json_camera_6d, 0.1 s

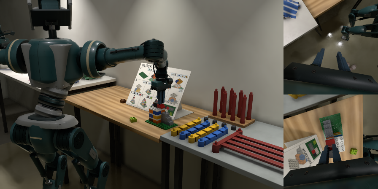R 107 38 1536, 1 96 27, -75 19 -63, 12. L -844 -235 1783, 35 90 25, -4 28 -96, 40. Base. Camera 584, -1 -96 -28
{"right": {"position": [0.107, 0.038, 1.536], "rotation": [0.661, 0.202, -0.723, -0.751, 0.186, -0.634], "gripper": 0.012}, "left": {"position": [-0.844, -0.235, 1.783], "rotation": [0.936, -0.325, -0.134, -0.039, 0.283, -0.958], "gripper": 0.040}, "base": [0.000, 0.000, 0.000]}

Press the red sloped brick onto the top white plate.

{"right": {"position": [0.107, 0.046, 1.538], "rotation": [0.661, 0.203, -0.722, -0.750, 0.185, -0.635], "gripper": 0.012}, "left": {"position": [-0.843, -0.235, 1.783], "rotation": [0.936, -0.325, -0.134, -0.039, 0.283, -0.958], "gripper": 0.040}, "base": [0.000, 0.000, 0.000]}
